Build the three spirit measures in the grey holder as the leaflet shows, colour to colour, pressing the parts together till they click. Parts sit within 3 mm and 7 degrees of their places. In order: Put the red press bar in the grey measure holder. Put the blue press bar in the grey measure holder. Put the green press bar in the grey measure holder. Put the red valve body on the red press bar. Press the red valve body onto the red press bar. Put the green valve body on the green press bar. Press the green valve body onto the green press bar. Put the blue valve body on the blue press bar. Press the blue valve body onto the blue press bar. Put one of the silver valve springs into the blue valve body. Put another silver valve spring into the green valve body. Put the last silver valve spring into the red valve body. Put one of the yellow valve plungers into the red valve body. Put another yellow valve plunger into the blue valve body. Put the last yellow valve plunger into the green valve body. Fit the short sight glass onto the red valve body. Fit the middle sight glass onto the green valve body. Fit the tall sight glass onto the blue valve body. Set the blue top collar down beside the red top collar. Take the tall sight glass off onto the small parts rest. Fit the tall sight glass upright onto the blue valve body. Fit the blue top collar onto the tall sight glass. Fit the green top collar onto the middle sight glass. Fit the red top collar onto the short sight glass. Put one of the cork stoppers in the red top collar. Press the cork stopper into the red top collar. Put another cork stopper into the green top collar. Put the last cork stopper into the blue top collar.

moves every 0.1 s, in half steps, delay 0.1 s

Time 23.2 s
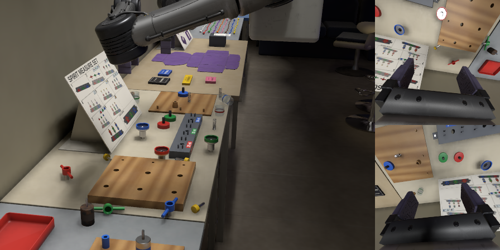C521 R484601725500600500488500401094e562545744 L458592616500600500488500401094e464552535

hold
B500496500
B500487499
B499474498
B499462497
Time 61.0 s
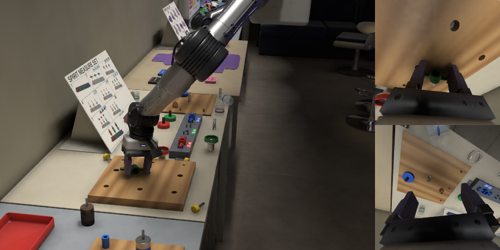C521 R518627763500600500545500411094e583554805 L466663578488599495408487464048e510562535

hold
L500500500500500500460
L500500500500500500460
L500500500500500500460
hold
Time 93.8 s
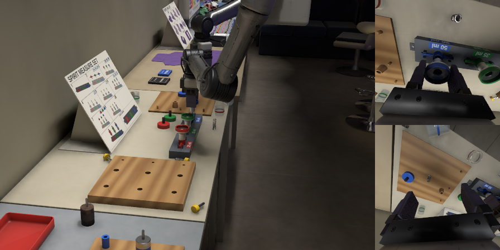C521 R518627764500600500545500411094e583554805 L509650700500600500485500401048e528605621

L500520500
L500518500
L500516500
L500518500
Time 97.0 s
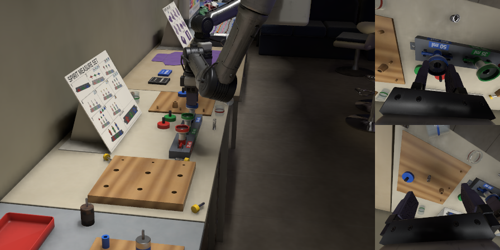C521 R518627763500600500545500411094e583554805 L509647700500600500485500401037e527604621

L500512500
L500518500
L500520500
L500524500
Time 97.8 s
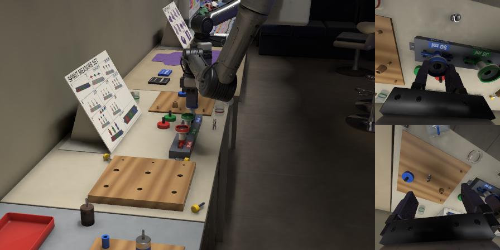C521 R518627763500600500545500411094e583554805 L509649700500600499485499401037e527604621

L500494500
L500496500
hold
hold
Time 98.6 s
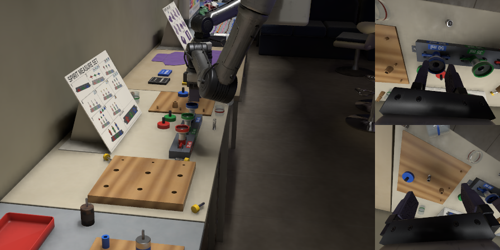C521 R518627764500600500545500411094e583554805 L516642698500600500470500404037e528605617

L591514459500556500500e503508453
L574532468499548499500
L548544479499530499500
L525544491500514500500
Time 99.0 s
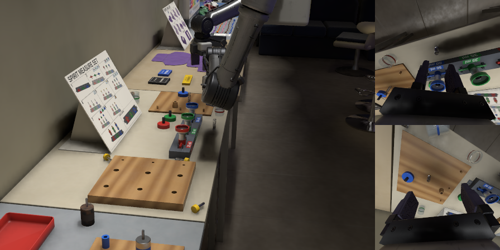C521 R518627763500600500545500411094e583554805 L532647691500600500440500420037e529607609

L510528495500506500500
hold
hold
hold
L499528499
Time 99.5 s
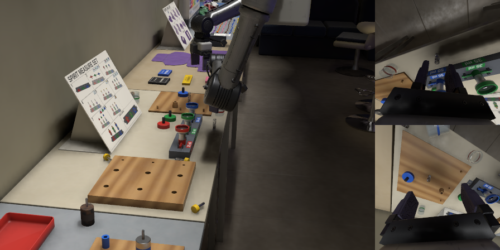C521 R518627764500600500545500411094e583554805 L533651690500600500438500422037e530607609

L499556499
L501556499
L501538501
L500520500
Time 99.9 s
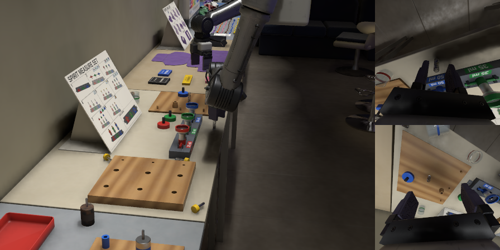C521 R518627763500600500545500411094e583554805 L533661690500600500438500422037e532608609

hold
hold
L500500500500500500463
hold
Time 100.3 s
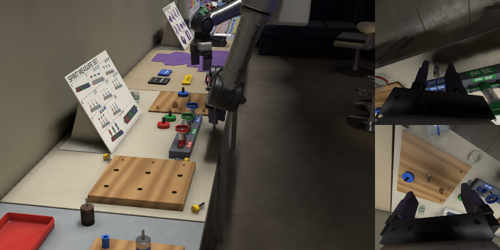C521 R518627764500600500545500411094e583554805 L533662690500600500438500422037e532608609

hold
hold
hold
hold
hold
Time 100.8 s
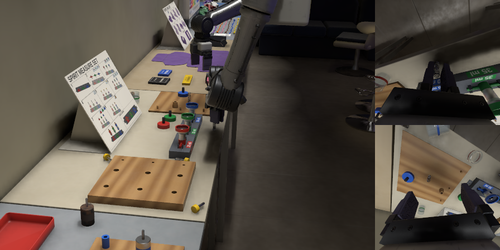C521 R518627763500600500545500411094e583554805 L533662690500600500438500422013e532608609

hold
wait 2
L500476500
L499450501
L496424502e480494501
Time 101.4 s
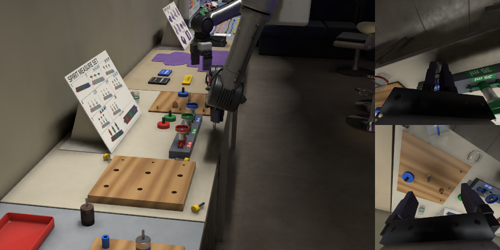C521 R518627763500600500545500411094e583554805 L533659690500600500438500422012e532608608

L490408505e475490506
L468408514e468486519
L444420524
L422448533
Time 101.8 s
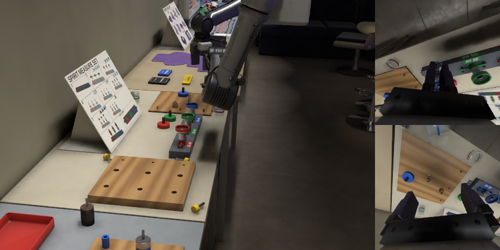C521 R518627763500600500545500411094e583554805 L528640692500600500438500422012e525605612

L415476535
L433502527
L458516518
L480514506
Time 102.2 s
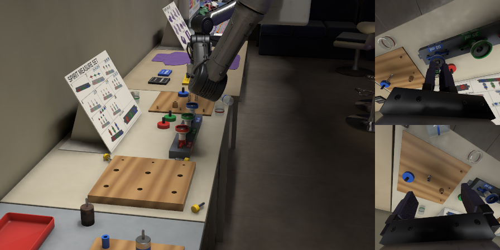C521 R518627764500600500545500411094e583554805 L512636698500600500438500422012e518601618

hold
L500500500
hold
hold
hold
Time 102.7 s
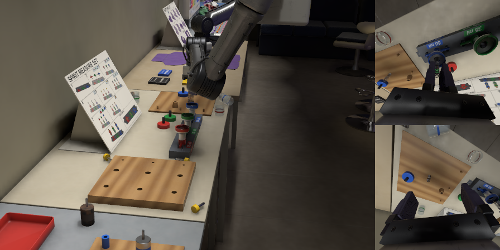C521 R518627764500600500545500411094e583554805 L511637699500600500438500422012e518601618

L500512500
L500526500
L500534500
L500534500
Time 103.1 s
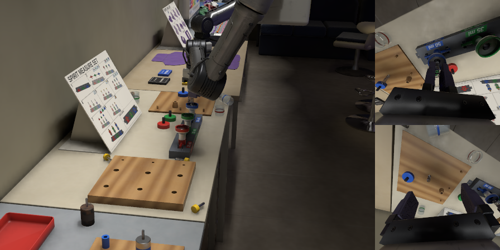C521 R518627764500600500545500411094e583554805 L511642699500600500438500422012e519601618

L500534500
L500530500
L500518500
hold
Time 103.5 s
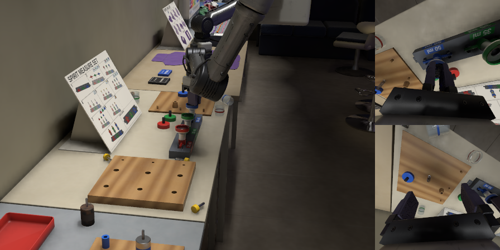C521 R518627763500600500545500411094e583554805 L511648699500600500438500422012e520602618

hold
hold
L500500500500500500516
hold
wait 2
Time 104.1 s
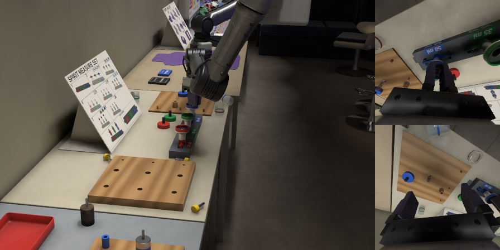C521 R518627764500600500545500411094e583554805 L511648699500600500438500422022e520602618

hold
hold
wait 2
R493492504500510500460 L498478487
R483492509500522500460 L494456469e482498469
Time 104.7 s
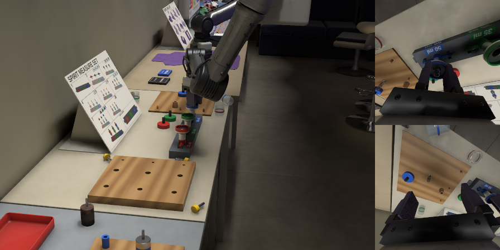C521 R518627764500600500543500409094e583553805 L511646698500600500438500422028e520602617

R469526515500538500460 L485456434e478498436
R460568519500550500500 L483468401500502500500e482500406
R462586517500550500500 L483482382
R466582515501544501460 L480488379499502499500
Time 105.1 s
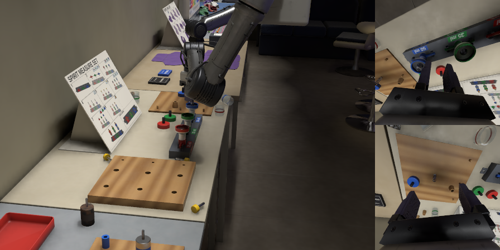C521 R510638767501600499511499401077e581565799 L508639679500600500437500422028e516602599

R475568515501532501460 L480490382
R486550509501518501467 L480490382500502500500
R494528503501508501500 L483490382
L481490380499502499500
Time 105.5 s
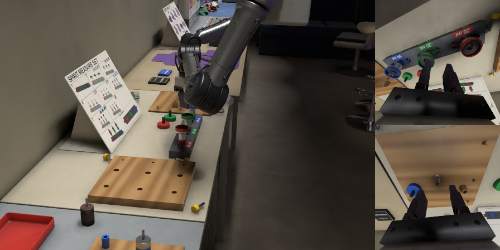C521 R507649769500600500495500400041e579573794 L503636653500600501436500423028e517597573

L480490382499504499500e507448385
R499500501500500500500 L480490382
R500500500 L480488382
L483490382500502500500
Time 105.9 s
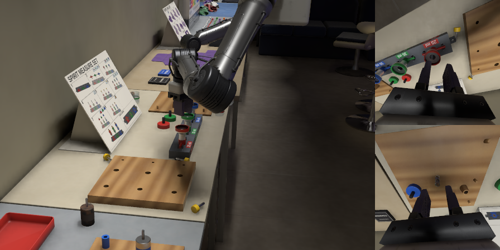C521 R506649770500600500494500400035e579573794 L499634627500600500435500424028e520585549

L481490383
L480488382500502500500
L480488382
L480490382500502500500
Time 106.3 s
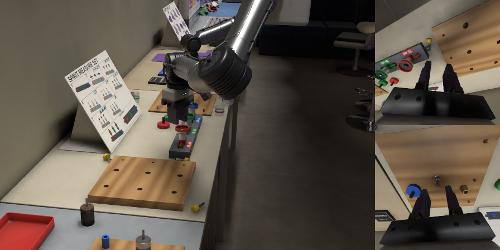C521 R506649770500600500494500400035e579573794 L495631602500600501434500425028e527566528

L481490383
L481488383499502499500
L480488382
L480490385499502501500
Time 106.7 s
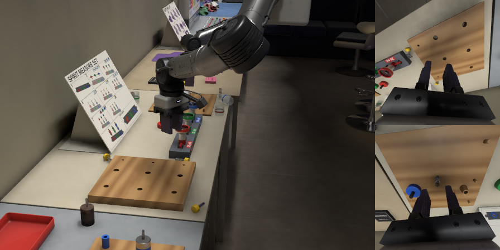C521 R506649770500600500494500400035e579573794 L491629576501600500432501426028e533546516

L484490397
L488492417500502500500
L492496454
L495498485
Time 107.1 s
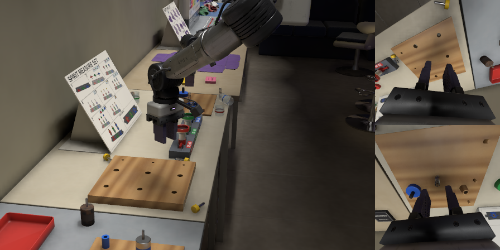C521 R506649769500600500494500400035e579573794 L488627558500600500431500427028e536534512

hold
hold
hold
hold
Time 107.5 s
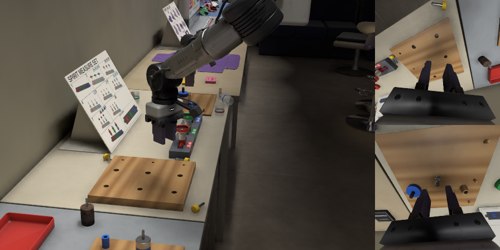C521 R506649770500600500494500400035e579573794 L488627558500600500431500427028e536534512

L501500501
L501500501
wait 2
R500528500
R501556501
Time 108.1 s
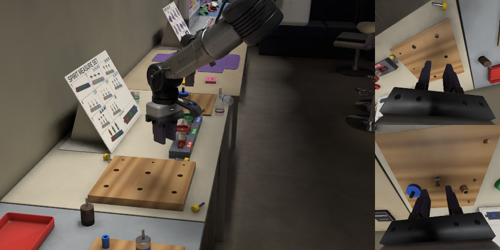C521 R506651770500600500494500400035e578574793 L488627559500600500431500427028e536534512

R503556497 L500500500
R501538499
R499520501
hold
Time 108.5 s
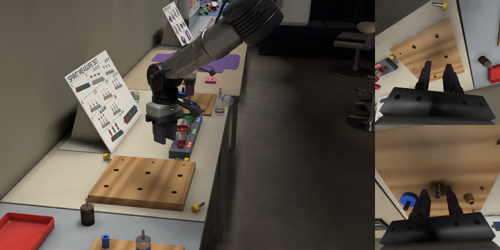C521 R507660770500600500494500400035e578579790 L488627559500600500431500427028e536534512

R500500500
R500500500500500500465
R500500500
hold
hold
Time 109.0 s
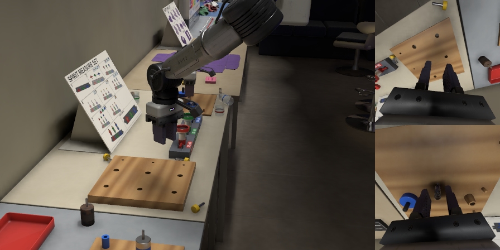C521 R507660770500600500494500400025e578579789 L488627559500600500431500427028e536534512

hold
hold
hold
hold
R500470494500498500500
